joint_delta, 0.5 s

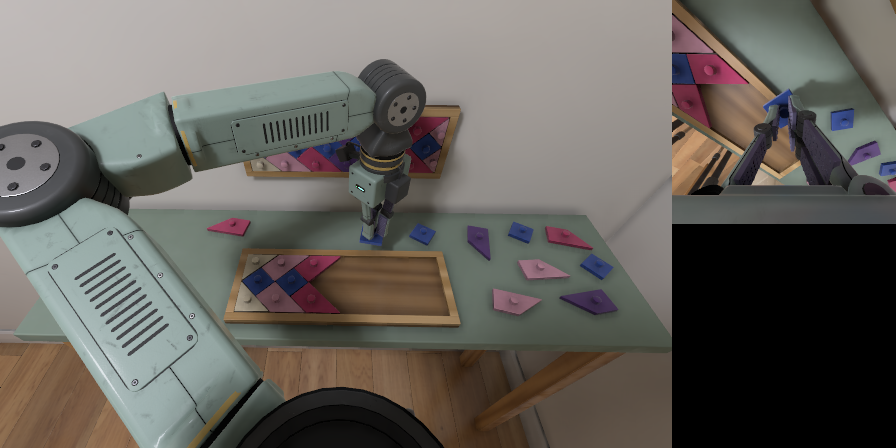R joints -56 108 80 121 70 89 -112, 624 -53 78, 1 0 -100, 72 -70 1, 10. Torso joints 582. Base. Camera 235 2 510, 67 2 -74, 3 -100 0

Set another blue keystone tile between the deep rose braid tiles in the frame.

R339426436628508556822490 T501
